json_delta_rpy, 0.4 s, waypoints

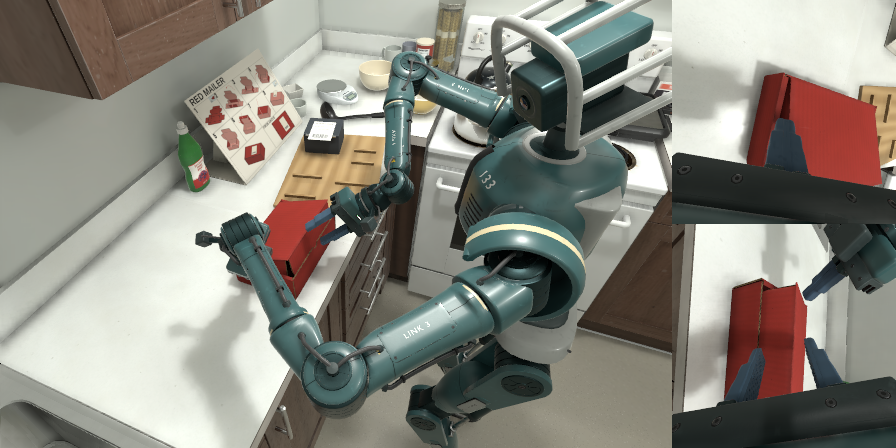R 448 94 134, 74 41 -53, 47 25 85, 48. L 560 202 113, 29 -41 -86, -1 -91 42, 0. Base. Camera 147 690 788, 29 -67 -69, -93 -37 -3

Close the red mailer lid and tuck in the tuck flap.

{"right": {"position": {"x": 3.6, "y": -70.9, "z": 20.7}, "rotation": {"roll": 0.0, "pitch": 1.2, "yaw": -17.4}, "grip": 0.41}, "left": {"position": {"x": -15.0, "y": -55.8, "z": 31.4}, "rotation": {"roll": 0.4, "pitch": -0.2, "yaw": 0.9}}, "base": {"forward": -0.1, "left": 0.4, "turn_left": 0.0}}
